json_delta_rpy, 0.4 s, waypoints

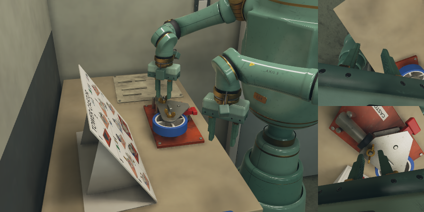R 420 -219 110, 1 1 -100, -65 76 0, 32. L 449 156 144, -1 0 -100, 54 -84 0, 49. Base. Camera 938 689 625, -42 -77 -47, -88 48 0

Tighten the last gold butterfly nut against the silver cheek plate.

{"right": {"position": {"x": 0.4, "y": 0.1, "z": 6.7}, "rotation": {"roll": 0.0, "pitch": 0.0, "yaw": 47.3}}, "left": {"position": {"x": -0.1, "y": -0.1, "z": 0.0}}, "base": {"forward": 0.0, "left": -0.1, "turn_left": 0.0}}
